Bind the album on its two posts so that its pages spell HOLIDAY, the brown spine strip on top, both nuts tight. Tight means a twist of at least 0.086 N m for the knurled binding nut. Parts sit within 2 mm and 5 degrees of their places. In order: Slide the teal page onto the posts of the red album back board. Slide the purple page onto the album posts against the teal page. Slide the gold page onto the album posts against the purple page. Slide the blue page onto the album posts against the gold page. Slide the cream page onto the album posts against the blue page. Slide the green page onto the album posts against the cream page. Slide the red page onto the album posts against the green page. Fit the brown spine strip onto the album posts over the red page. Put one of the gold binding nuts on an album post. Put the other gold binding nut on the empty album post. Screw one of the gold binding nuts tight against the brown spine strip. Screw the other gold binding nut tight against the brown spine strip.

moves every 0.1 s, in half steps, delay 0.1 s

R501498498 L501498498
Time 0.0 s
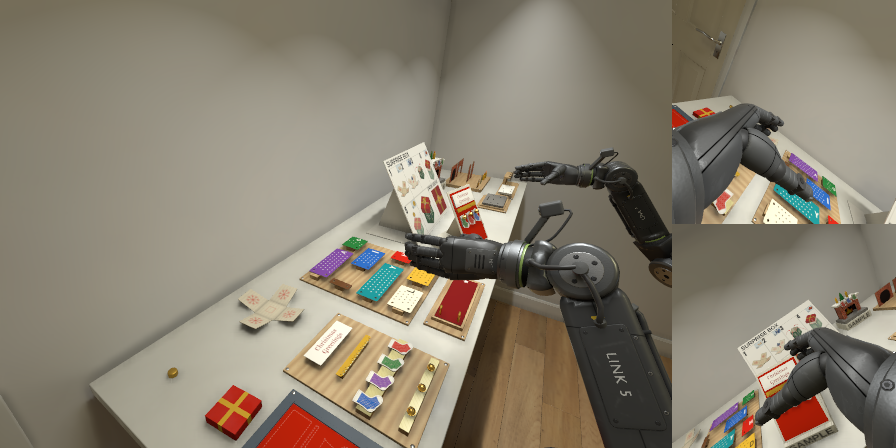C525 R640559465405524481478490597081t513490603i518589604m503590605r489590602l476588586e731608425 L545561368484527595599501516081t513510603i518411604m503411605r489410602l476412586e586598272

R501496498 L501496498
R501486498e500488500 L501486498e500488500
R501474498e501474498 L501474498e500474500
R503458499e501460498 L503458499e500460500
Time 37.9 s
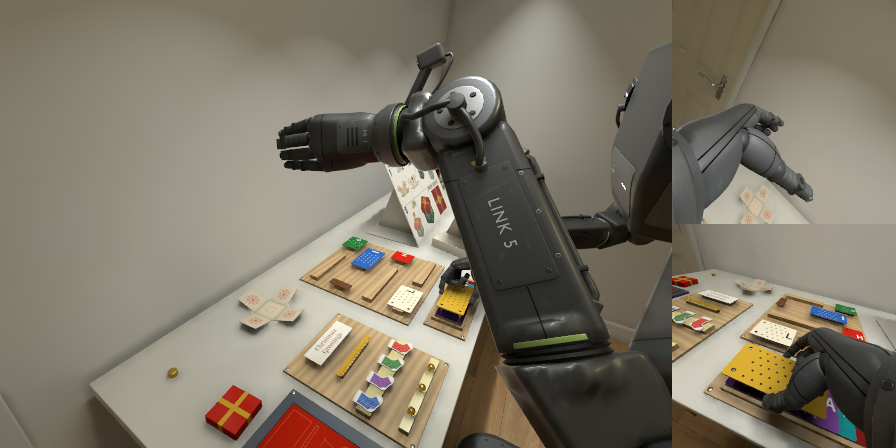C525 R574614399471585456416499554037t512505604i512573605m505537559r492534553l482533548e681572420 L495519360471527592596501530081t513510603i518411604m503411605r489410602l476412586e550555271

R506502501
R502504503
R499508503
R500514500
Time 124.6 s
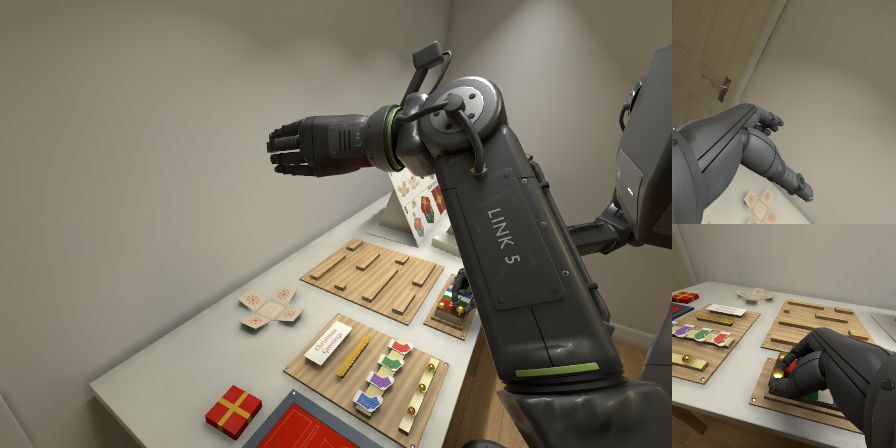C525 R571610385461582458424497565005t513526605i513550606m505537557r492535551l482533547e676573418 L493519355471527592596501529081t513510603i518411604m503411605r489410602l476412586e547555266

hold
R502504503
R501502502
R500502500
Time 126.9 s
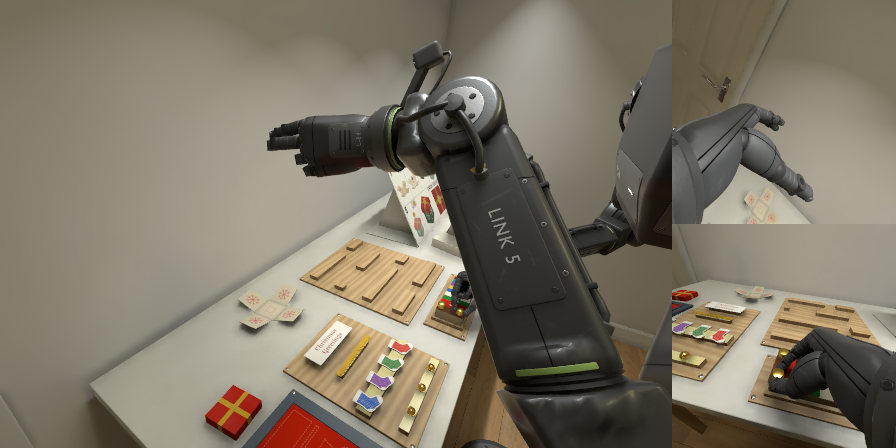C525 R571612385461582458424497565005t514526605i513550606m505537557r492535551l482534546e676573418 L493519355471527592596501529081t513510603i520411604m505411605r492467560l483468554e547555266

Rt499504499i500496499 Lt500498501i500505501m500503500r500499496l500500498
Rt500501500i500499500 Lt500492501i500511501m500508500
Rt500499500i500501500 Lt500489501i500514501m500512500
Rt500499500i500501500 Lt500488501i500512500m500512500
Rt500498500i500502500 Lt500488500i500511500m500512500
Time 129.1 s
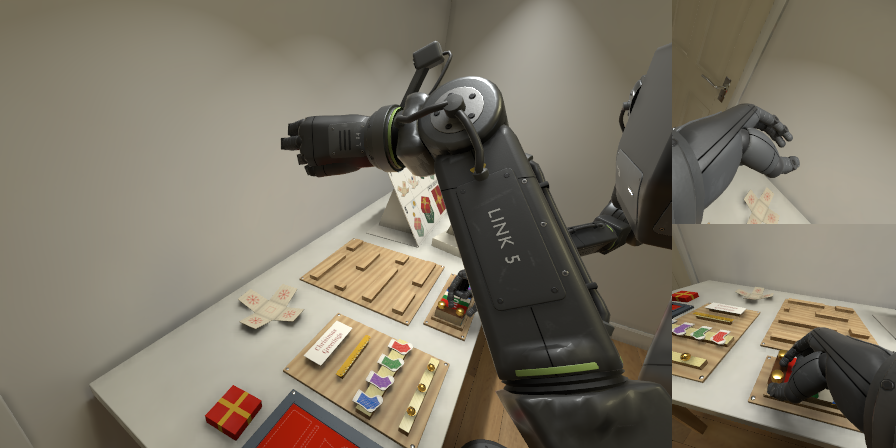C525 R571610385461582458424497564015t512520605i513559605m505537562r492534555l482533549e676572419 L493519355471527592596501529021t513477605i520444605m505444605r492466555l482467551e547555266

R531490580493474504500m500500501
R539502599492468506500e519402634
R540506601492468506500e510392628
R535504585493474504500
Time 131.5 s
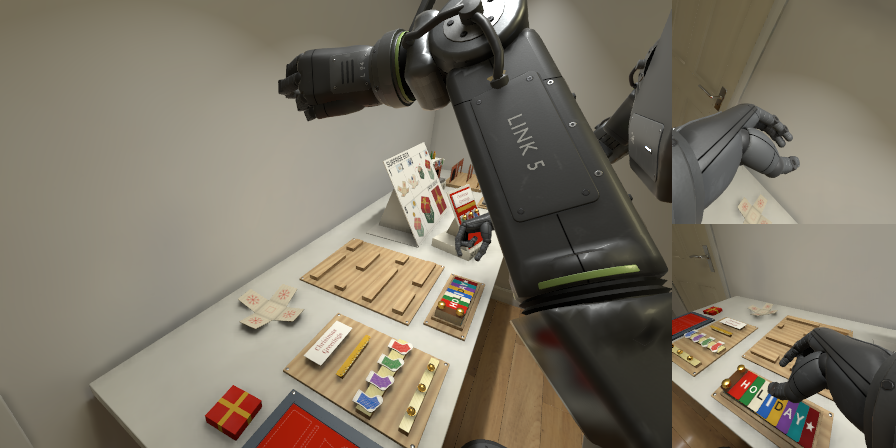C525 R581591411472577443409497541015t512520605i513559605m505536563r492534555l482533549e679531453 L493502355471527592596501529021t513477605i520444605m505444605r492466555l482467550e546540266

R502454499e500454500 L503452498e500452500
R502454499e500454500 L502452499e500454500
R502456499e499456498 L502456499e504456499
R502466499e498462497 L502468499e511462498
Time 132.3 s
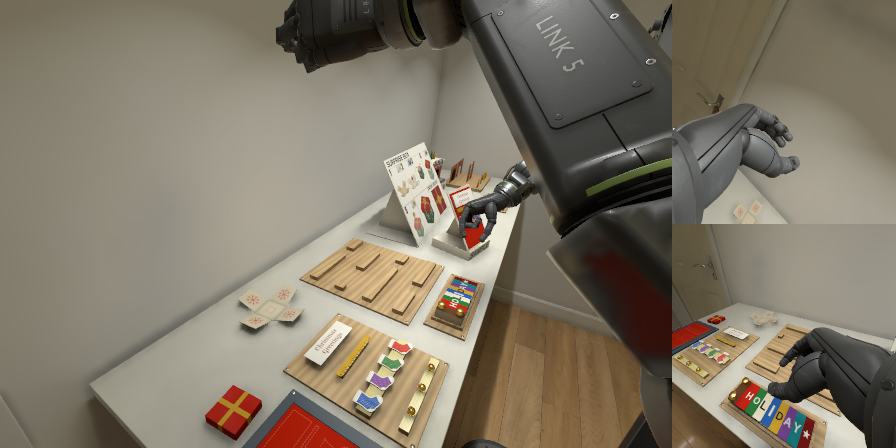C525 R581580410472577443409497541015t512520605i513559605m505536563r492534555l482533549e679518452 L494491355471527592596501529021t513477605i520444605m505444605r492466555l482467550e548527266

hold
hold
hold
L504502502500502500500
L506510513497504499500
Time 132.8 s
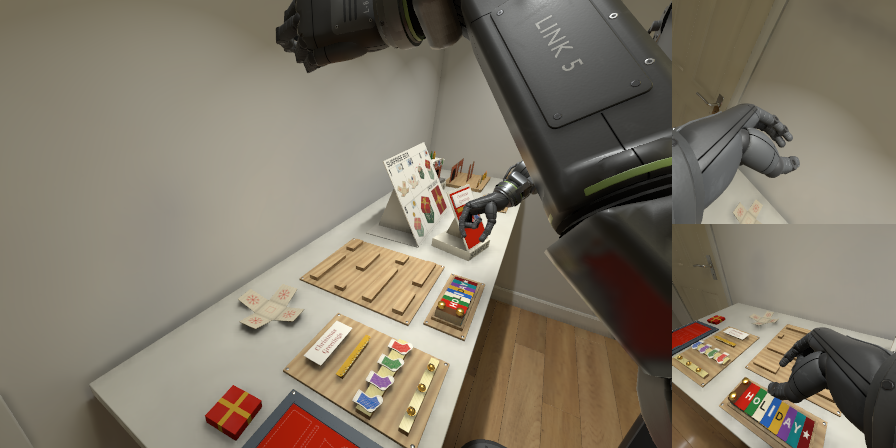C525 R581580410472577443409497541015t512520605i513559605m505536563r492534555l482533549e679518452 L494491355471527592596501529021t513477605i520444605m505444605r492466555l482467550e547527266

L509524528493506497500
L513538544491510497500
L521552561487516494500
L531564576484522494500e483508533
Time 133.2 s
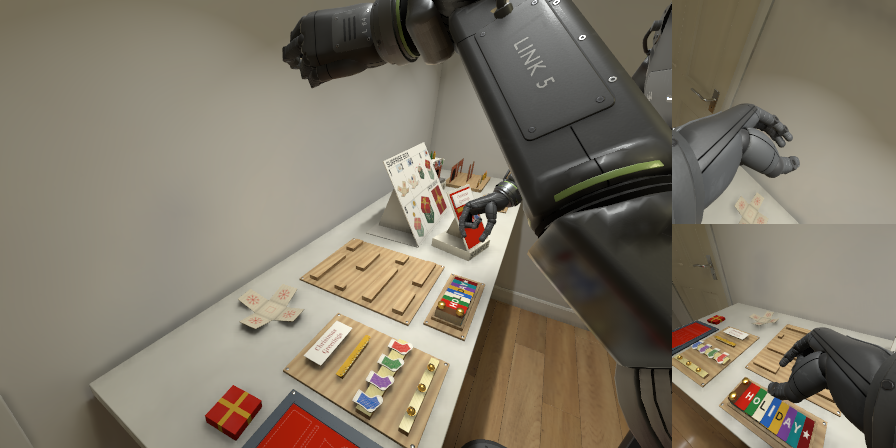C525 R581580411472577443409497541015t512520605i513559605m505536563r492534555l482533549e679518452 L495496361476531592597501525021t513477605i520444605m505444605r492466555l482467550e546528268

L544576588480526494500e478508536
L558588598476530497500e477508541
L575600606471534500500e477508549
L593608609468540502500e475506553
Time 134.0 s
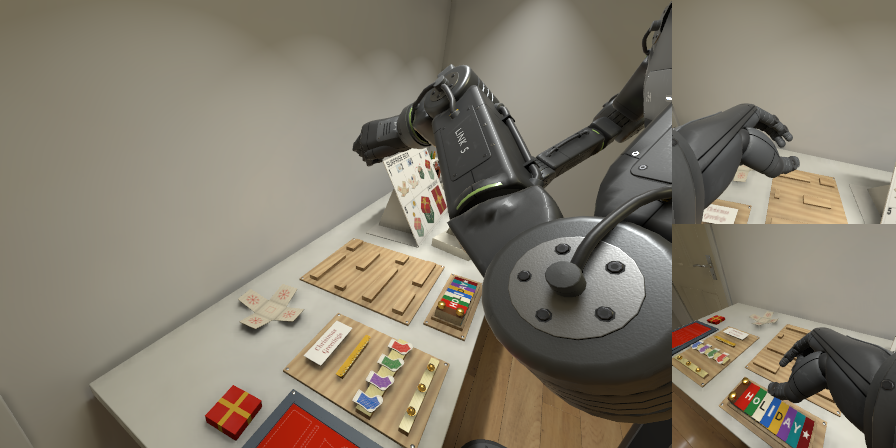C525 R581580411472577443409497541015t512520605i513559605m505536563r492534555l482533549e679518452 L524533397513563577598503481021t513477605i520444605m505444605r492466555l482467550e539531285

L639636540456556524500e468488557
L632636516457556529500e470482556
L620636493456556531500e470480553
L606632471460556534500e473478549
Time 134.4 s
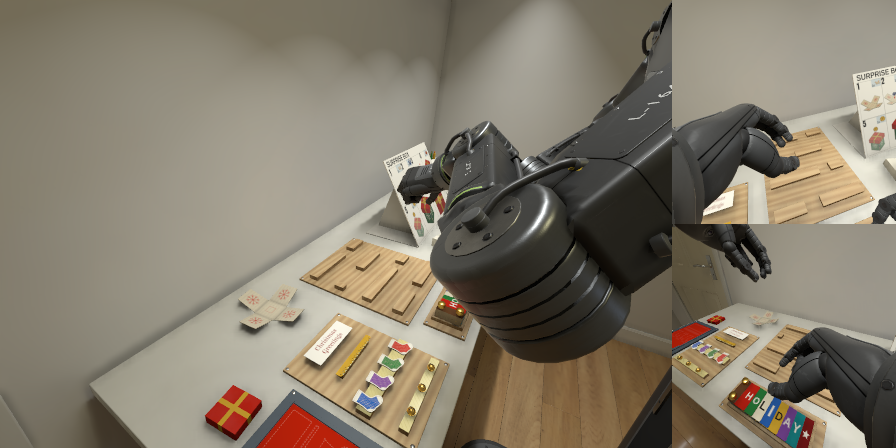C525 R581580411472577443409497541015t512520605i513559605m505536563r492534555l482533549e679518452 L549559403523583551585509448021t513477605i520444605m505444605r492466555l482467550e534530296

L586626455461554535500e474476544
L565614443464550533500e476474540
L546602436466546532500e478474536
L529588435471540529500e481478529
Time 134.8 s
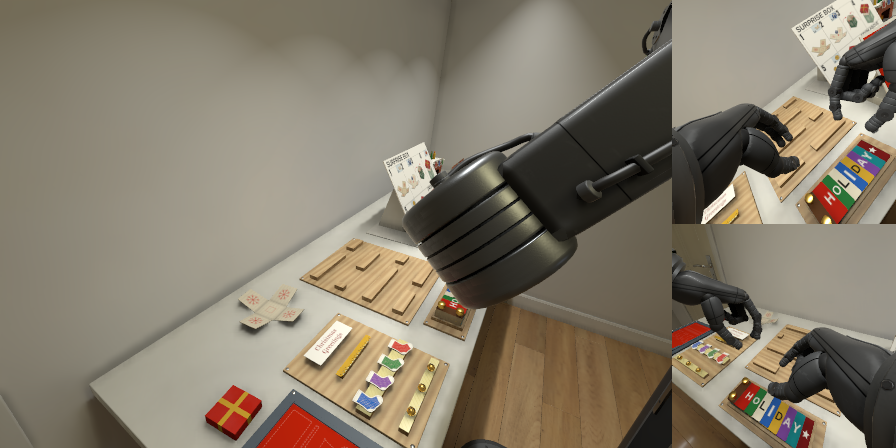C525 R581580411472577443409497541015t512520605i513559605m505536563r492534555l482533549e679518452 L563582395515596523561509421021t513477605i520444605m505444605r492466555l482467550e530527304

L517574439474534526500e483480525
L507558445480528520500e485482522
L502542456484522515500e489484517
L500526471491514511500e492490510
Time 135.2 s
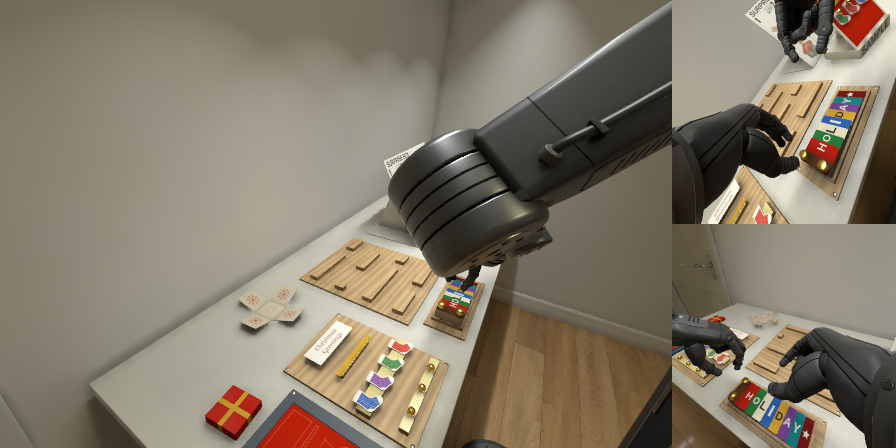C525 R581580411472577443409497541015t512520605i513559605m505536563r492534555l482533549e679518452 L566595384502600507542505409021t513477605i520444605m505444605r492466555l482467550e527523309

L499512484
hold
hold
hold
R501524497 L502508499
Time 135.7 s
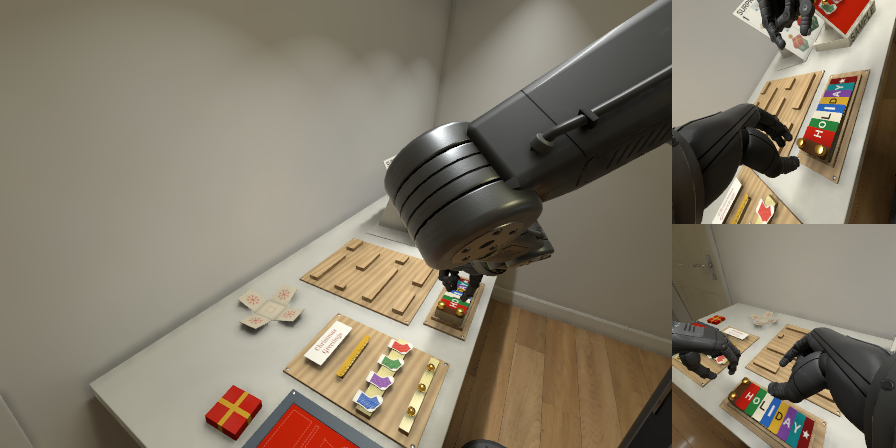C525 R581580411472577443409497541015t512520605i513559605m505536563r492534555l482533549e679518452 L566598381499600504538504408021t513477605i520444605m505444605r492466555l482467550e526522310

R501550497 L502518499
R501578497 L502524499
R502592499 L502526499
R502602499 L501526497
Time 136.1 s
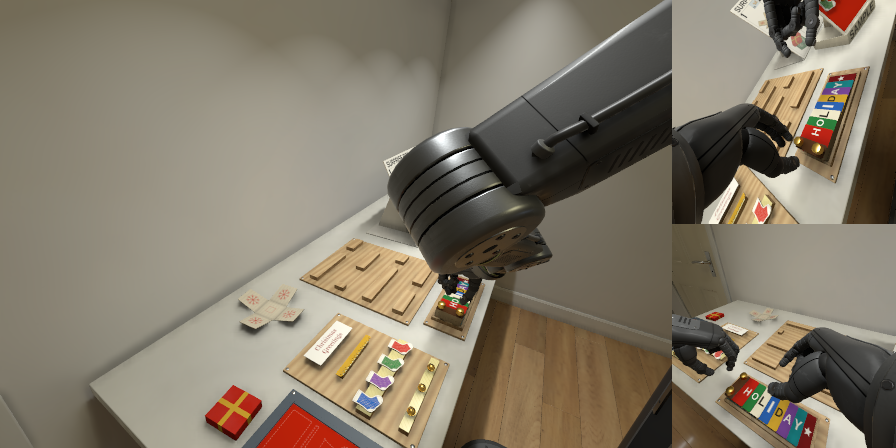C525 R581588411472577442409497541015t512520605i513559605m505536563r492534555l482533549e678522449 L566600381499600504538504408021t513477605i520444605m505444605r492466555l482467550e527523310

R502602499 L501524497
R502594499 L501516497
R502580496
R501562497
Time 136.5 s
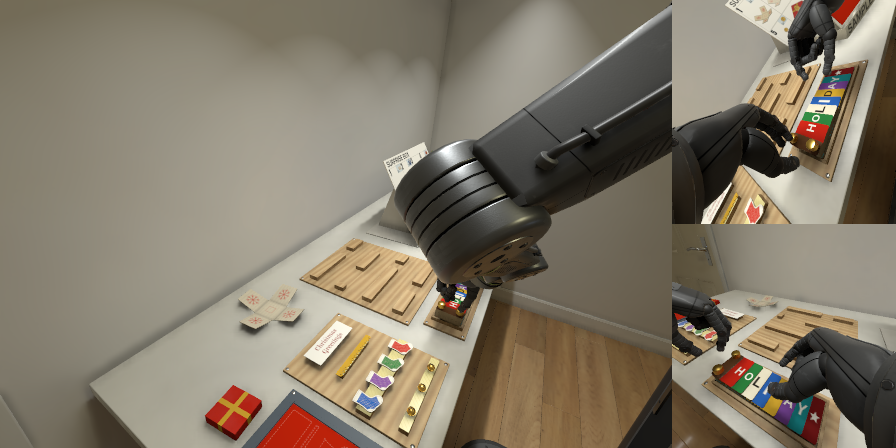C525 R581606411472576442409497541015t512520605i513559605m505536563r492534555l482533549e674531443 L566605381499600504538504408021t513477605i520444605m505444605r492466555l482467550e529525310

R502544499
R502524499
R502510499
hold
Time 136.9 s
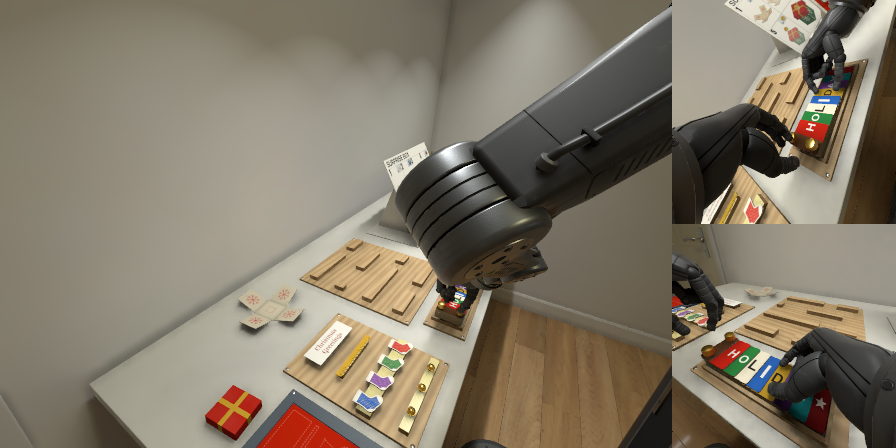C525 R581615411472577442409497541015t513520605i513559605m505536563r492534555l482533549e670536439 L566605381499600504538504408021t513477605i520444605m505444605r492466555l482467550e529526310

hold
hold
Rt497499500
hold
L499500498
Rt496499499
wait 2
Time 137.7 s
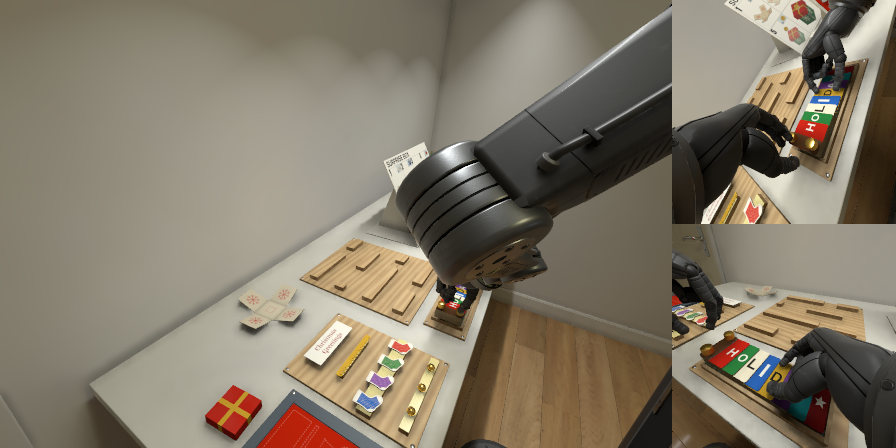C525 R581616411472577442409497541015t514520604i513559605m505536563r492534555l482533549e670536439 L565605381499600504538504408021t513477605i520444605m505444605r492466555l482467550e529526310

Rt496499500
hold
R501504497t495499501 L508502502
R501506497 L519512511
R502508496 L527518516500498500500e519518528
L527522516
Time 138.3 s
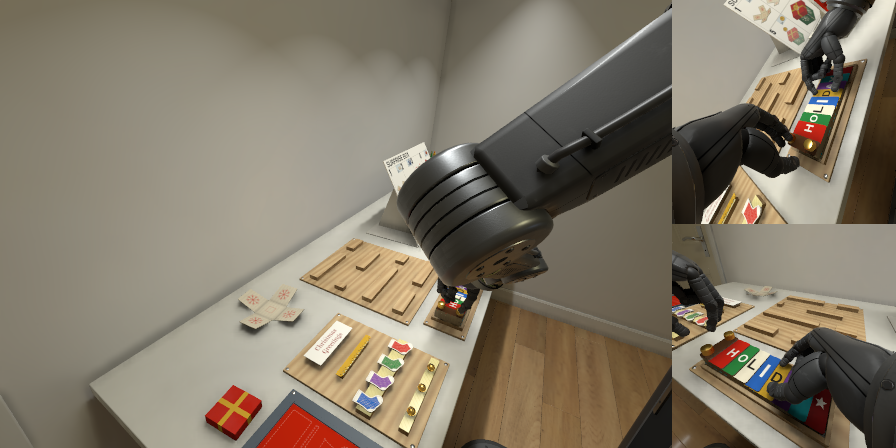C525 R581616411472577442409497541015t514520604i513559605m505536563r492534555l482533549e670536439 L567606382499600504538504408021t513477605i520444605m505444605r492466555l482467550e530527311

R501508497t494499500 L518522510
Rt493498500 L509524503
L503518501t500495500i500505500m500504500
Rt492498500i499500500 L502510499500500500500
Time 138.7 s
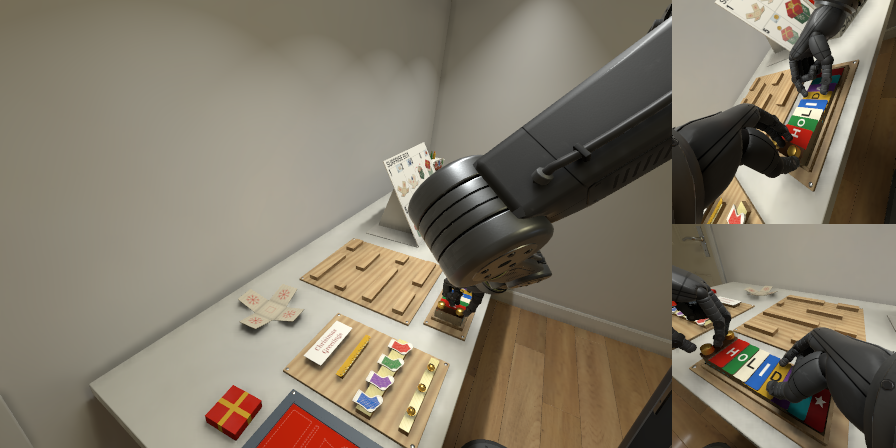C525 R581616411472577442409497541014t515521604i513559605m505536563r492534555l482533549e670535439 L570610384499600503539504408021t513477605i520444605m505444605r492466555l482467550e533530314

Lt500495500i500506500m500505500
Rt491498500 Lt500499500i500506500m500505500
Li500506500m500505500
Rt491498500 Li500501499m500505500
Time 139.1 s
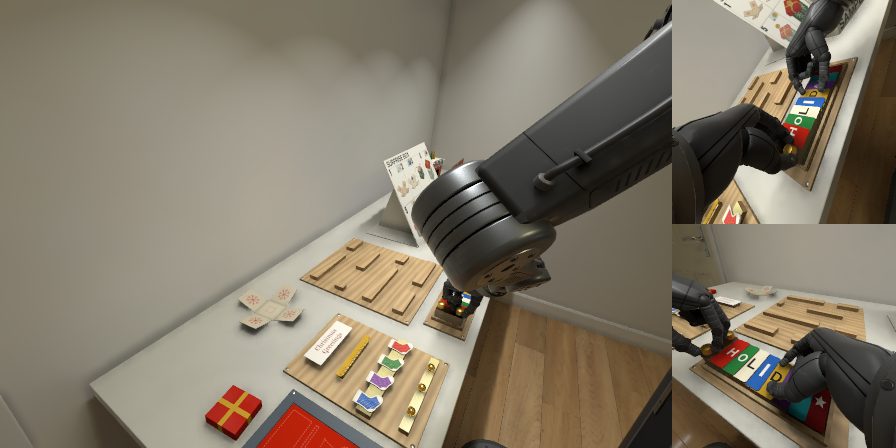C525 R581616411472577442409497541014t514520604i513559605m505536563r492534555l482533549e670535440 L571612384499600503539504408012t513474605i520449606m505449605r492466555l482467550e534531315

Rt490498500 L499500498t500494498i499503498m500501499
Lt501488497i499505498m500503498r500500498l501500499
Lt502485495i499507498m499504497l501500498
Rt489498500i500500501 Lt501489497i499506499r500500498
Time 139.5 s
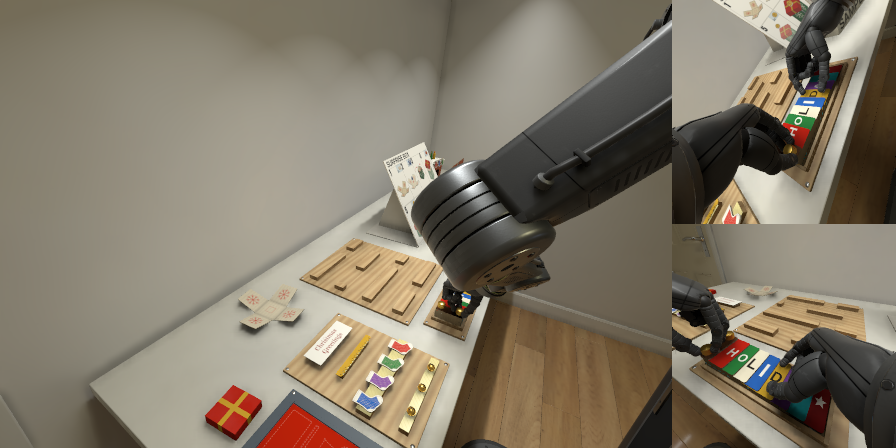C525 R581616411472576442409497541014t514520605i512558605m505536563r492534555l482533549e670535440 L571612384499600503539504408010t512473604i520451605m506450605r492466555l482467550e534531315

L499498498500508500500i499506498r500500498l501500498
Rt489498499 L499498498500522500500r500500498l501500498
Rt489497499 L500498500500550500500r500500498e470466513
Rt488497499i500500499 L498498501500580500500t501489497r500500498l500500498
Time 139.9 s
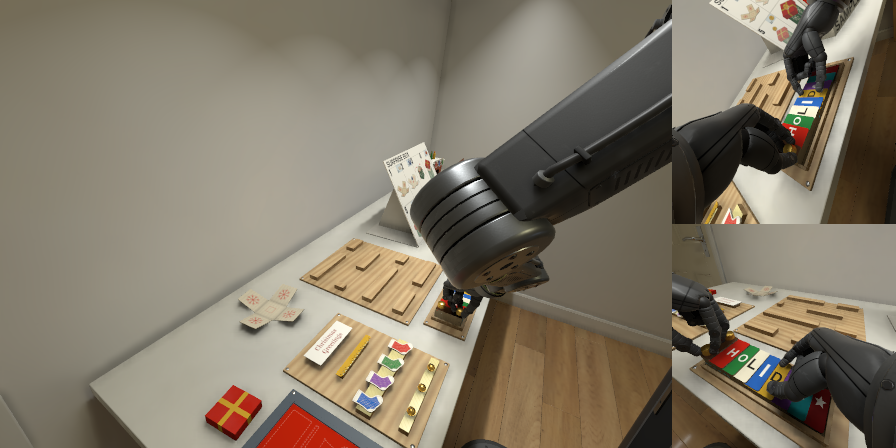C525 R581616411472576442409497541014t514521605i513559606m505536563r492534555l482533549e670535440 L571612384499600503534503406008t513472604i520452605m505451605r492466552l483467547e533530315

L498498501500606500500t501487496i498506498r500500498l500500498
L500498500500624500500t501486495i498506498m500505498r500500498
L500498500499634498500t501485495i498507498r500500498l500499498
L498498501499636498500r500499498
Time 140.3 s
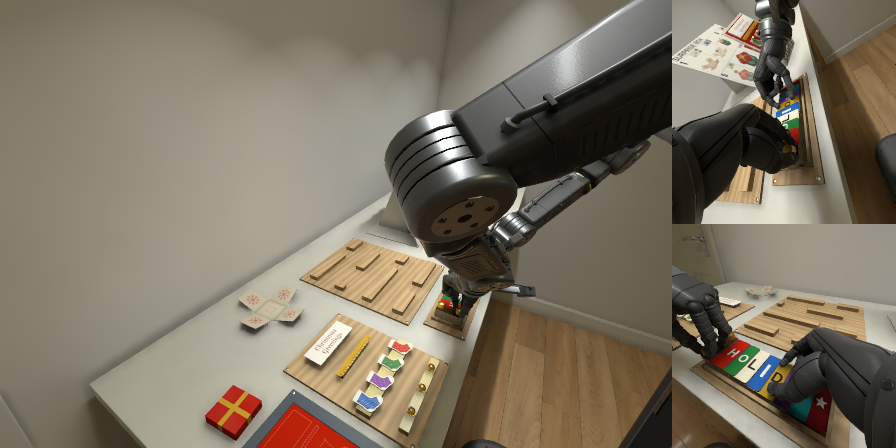C525 R581615411472577442409498541014t513520605i513558605m505536563r492534555l482533549e670535440 L571612384500600504475504403007t513472604i520452605m504451604r492466550l483467545e525519321

L498498501499632498500
L498496501500626500500t500485495l500499499e525472589
Rt488498499 L500498500498608501500e527496556
L499498498497580502500r499499499
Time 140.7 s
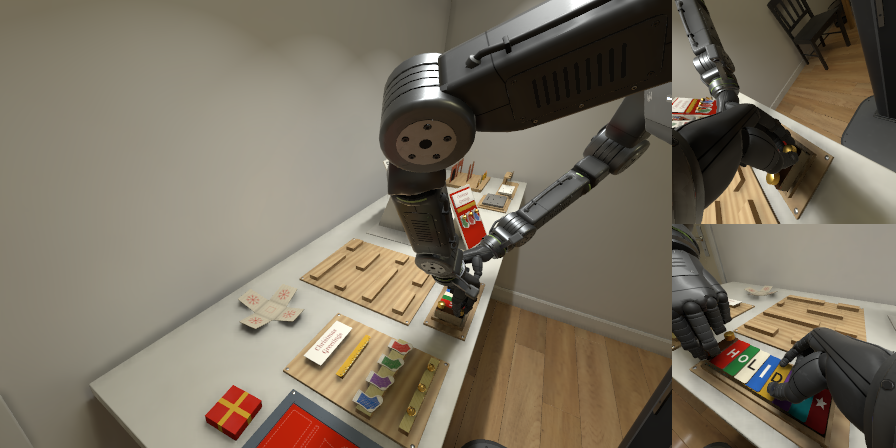C525 R581615411472577442409498541015t513520605i513558605m505536563r492534555l482533549e670535440 L571612384504600503412505453007t514472605i520452606m504452604r492465548l482466543e525508339

L499498498497540502500t499492498i499503499m500502499r500499500e511514509
L500498500498496501500t500501500i500501500m500501500r500500501
L500500500500448500500t500502500i500499500m500500499r500501501e482510454
L500500500500406500500t500502500i500499500m500499500r500501500
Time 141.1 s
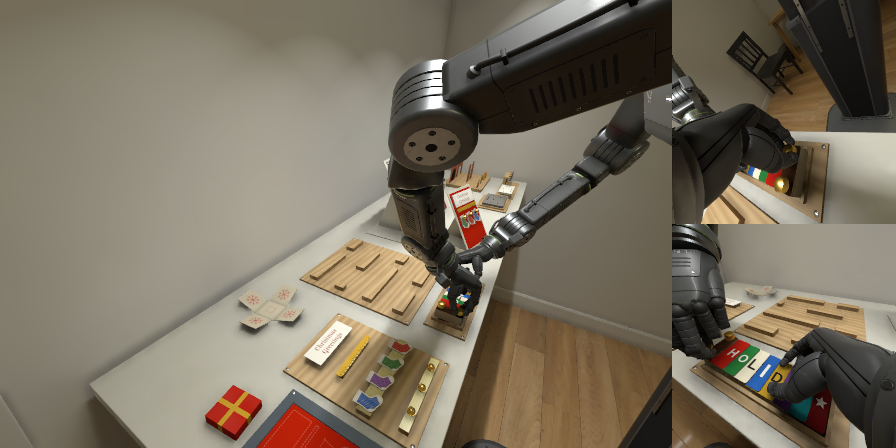C525 R581616411472576442409498541015t513520604i513558605m505536563r492534555l482533549e670535440 L570612384503600500402503482008t514472605i520451606m504451605r492465548l482465543e528510342

Rt487497499 L500500500502378499500t500502500i500498500m500498500
L502498499502366499500t501502500i500498500m500497500
L502498499502360499500t500504499i500494499m500495500r500500502l500501501e495534438
L502498499502358499500m501496500r500499504l500502505e515582396
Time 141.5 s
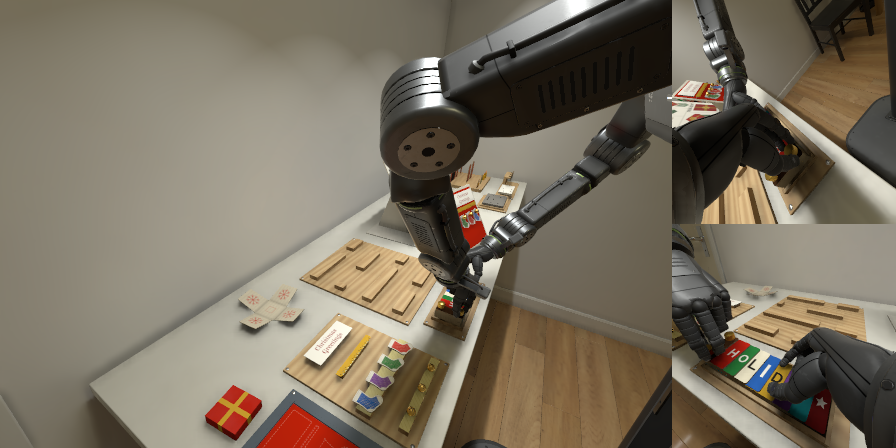C525 R581615411472576442409498541015t513520604i513558605m505536563r492534555l482533549e670535440 L571612385503600503434504425014t514476605i520449606m504449605r492466548l482465543e524510334

L498502494498364501500t499497500i500507500m501503501r500501507l500502507e541610380
L497502488497372502500t499497500i500505500m501503501
L497502488497400502500t499498500i500506499m500504500
L498502494498440501500i500507499m500505500
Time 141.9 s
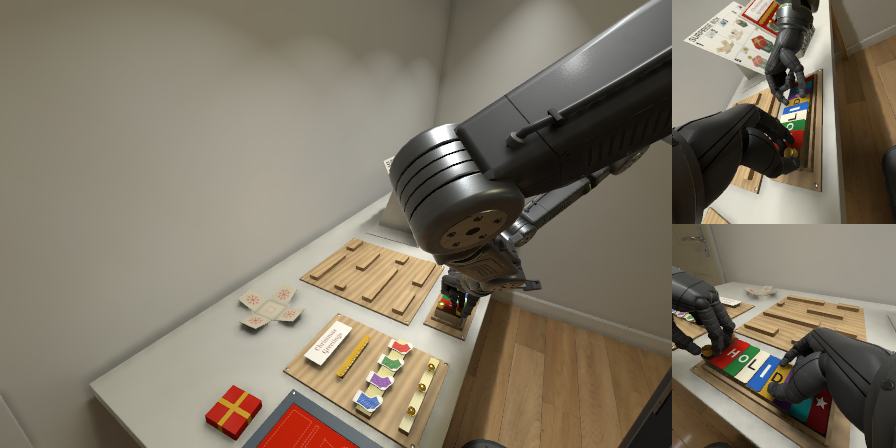C525 R581615411472577442409498541015t513520604i513558605m505536563r492534555l482533549e670535440 L571612385500600504514504401015t513477605i520451606m505449605r492466554l482468549e529526317

Rt487497499 Lt500501500i500501500m500505500
R502510499 Lt501495499i499502499m500502499
L501500497501508502500t501490498i498503498m500503498r500499499l501499499
L501500497501524502500t501486496i498506497m499505496r500500497l501500498e486484507
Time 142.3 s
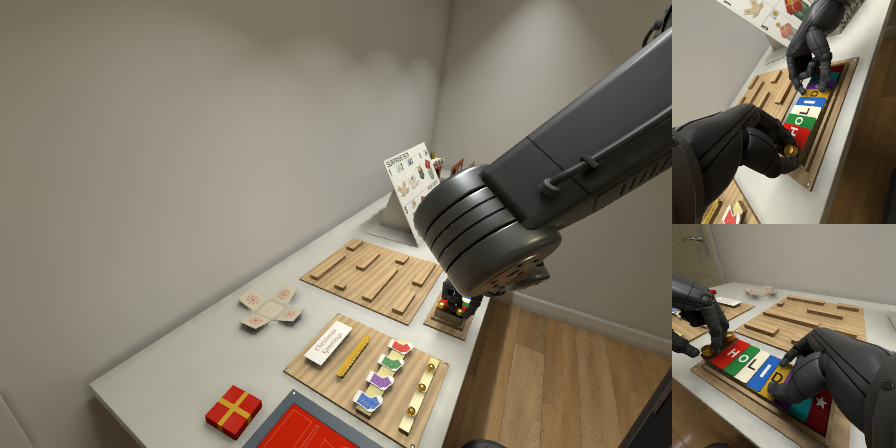C525 R581616411472576442409498541015t513520604i513558605m505536563r492534555l482533549e670535439 L570612384499600503540503408013t512477604i521451606m505452606r492467555l482468550e534531313

L502500499500552500500t501487496i498508497
L500500500500582500500i498510497m500507497r500500498l501500498e454442528
L500498500500608500500r500500498l501500498
L500498500500626500500t500488496i499508497r500500498
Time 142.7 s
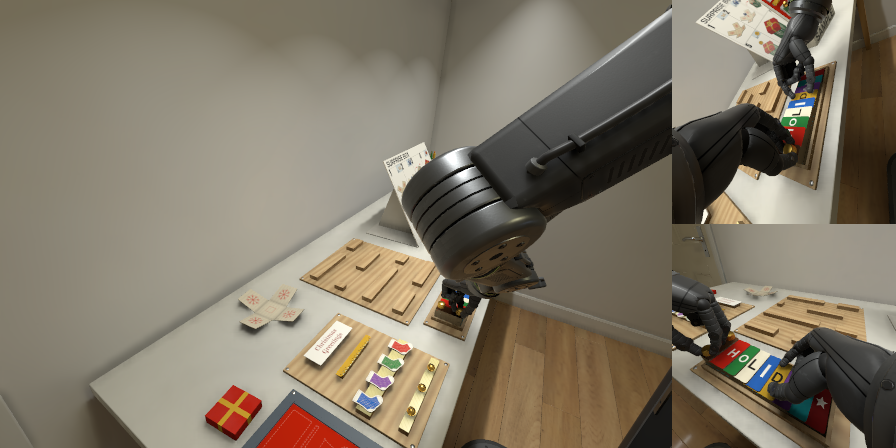C525 R581615411472576442409498541015t513520604i513558605m505536563r492534555l482533549e670535440 L571612384499600503513504401008t513472604i520452605m505452604r492467552l483467548e530526315

L500498500499634498500r500500498l500500498
Rt488497499 L499498498499636498500
L499498498499632498500i498506498r500500498l500500498e511442610
L499498498500628500500e525472589
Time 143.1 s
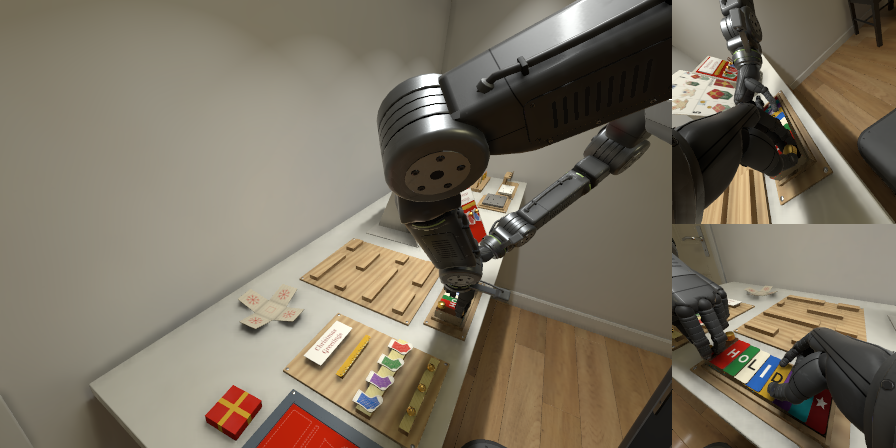C525 R581615411472576442409498541015t513520604i513558605m505536563r492534555l482533549e670535440 L571612384502600503438504422007t513473604i520453605m506453605r492467550l483467546e524512330

L499498498498608501500e528496561
L498498497497582502500t501486496m499504498r499499499l500499499e524508537
Rt488497500 L498498497497540502500t500493498i499504499m500502499r500499500e512514511
L499498498498498501500t500501500i500501500m500501500r500500501l500500501e496514479
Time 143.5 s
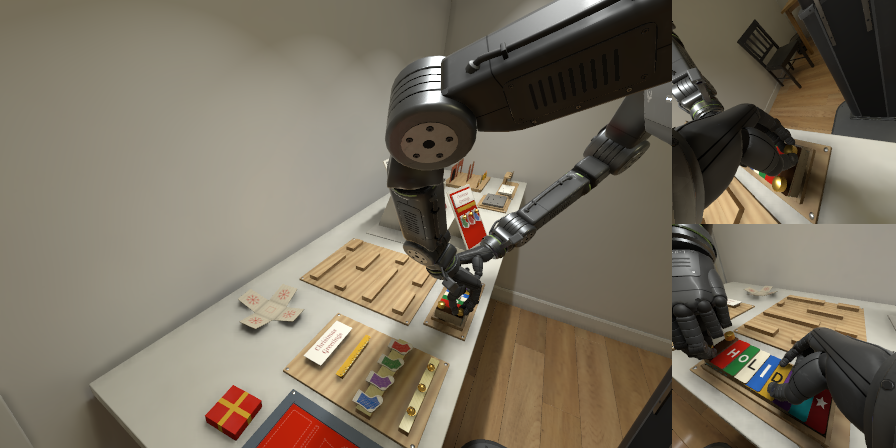C525 R581616411472576442409498541015t513520604i513558605m505536563r492534555l482533549e670535440 L571612384504600501402504478008t513473604i520452605m505453605r492467549l483467544e528509342

Rt488496500 L499500498500450500500t500502500i500500499m501500500r500501501l500501501e482508454
L499500498500408500500t500502500i500499499m500499499
L499500498502378499500t500502500i500498500m500498500
L501498497502364499500t500503500i500497500m500497499
